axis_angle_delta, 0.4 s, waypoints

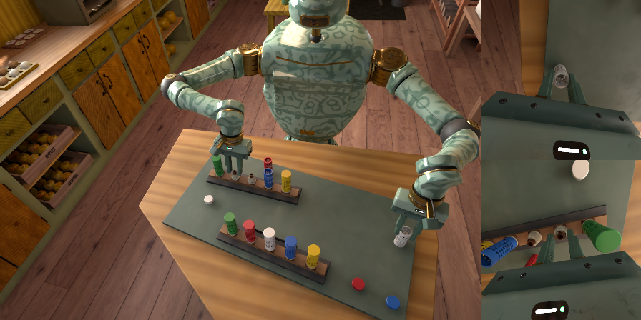R 519 -190 72, 17 -1 -99, -7 -100 0, 25. L 627 318 69, 17 -4 -98, -24 -97 0, 27. Base. Camera 1092 89 808, -62 -27 -74, -29 95 -11

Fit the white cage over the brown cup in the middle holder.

right position: 0.1 0.0 3.3; rotation: -0.90 0.43 0.00 0.2
left position: -0.3 -1.4 2.5; rotation: 0.09 0.99 0.06 0.5; gripper: 2.6
base: 0.0 -0.1 0.0
